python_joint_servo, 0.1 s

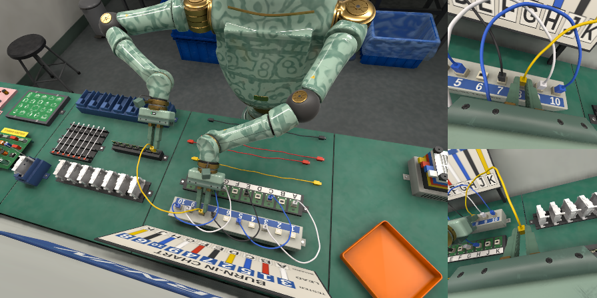R joints 94 77 -109 135 35 -67 103, 489 -311 170, 81 1 -58, 2 -100 0, 13. L joints 84 -13 -109 55 51 -75 118, 636 -102 87, 81 1 -59, 1 -100 0, 13. Torso joints 343. Base. Camera 812 88 818, -47 -21 -86, -26 96 -9
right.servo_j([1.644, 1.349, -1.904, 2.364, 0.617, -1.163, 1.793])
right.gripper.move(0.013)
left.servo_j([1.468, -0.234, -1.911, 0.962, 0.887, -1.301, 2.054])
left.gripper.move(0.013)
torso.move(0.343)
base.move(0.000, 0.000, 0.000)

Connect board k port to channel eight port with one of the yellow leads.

right.gripper.move(0.000)
left.servo_j([1.468, -0.234, -1.911, 0.958, 0.887, -1.297, 2.050])
left.gripper.move(0.028)
